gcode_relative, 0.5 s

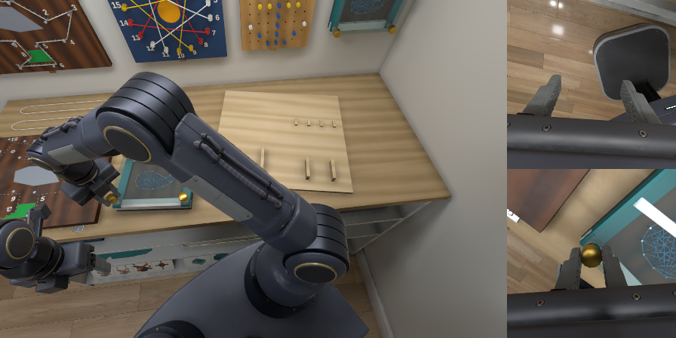R 493 108 71, 0 0 -100, 31 -95 0, 24. L 311 201 121, 0 0 -100, -35 -94 0, 72. Base. Head -36 58. Camera 28 -39 689, 43 -31 -85, -59 -81 0

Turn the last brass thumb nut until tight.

T1 G91 G1 X-0.9 Y0.6 Z-1.1 A0.0 B0.1 C-57.3 S0.0
